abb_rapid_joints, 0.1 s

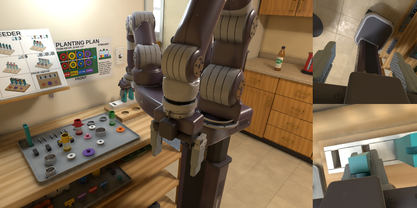R joints 110 38 48 78 -54 -15 29, -51 -640 987, 6 -46 -88, -99 -12 0, 19. L joints 17 -9 22 131 0 36 0, 278 255 1214, 0 0 -100, 29 -96 0, 94. Torso joints 910. Base. Camera 551 548 1538, -54 -73 -42, -81 58 3
T_ROB_R: MoveAbsJ [109.5,38.3,47.6,77.8,-53.9,-15.1,29.3], vmax, fine, tool0;
T_ROB_R: g_MoveTo 19.5;
T_ROB_L: MoveAbsJ [17.1,-9.2,22.1,131.5,-0.1,35.9,0.0], vmax, fine, tool0;
T_ROB_L: g_MoveTo 94.0;
Set_torso [910.1];
Set_base [0.0,0.0,0.0];

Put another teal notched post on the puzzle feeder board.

T_ROB_R: MoveAbsJ [108.5,42.3,44.6,76.0,-55.0,-14.4,31.5], vmax, fine, tool0;
T_ROB_R: g_MoveTo 0.0;
T_ROB_L: MoveAbsJ [17.1,-9.2,22.1,131.5,-0.2,35.9,0.0], vmax, fine, tool0;
Set_base [0.1,0.0,0.0];
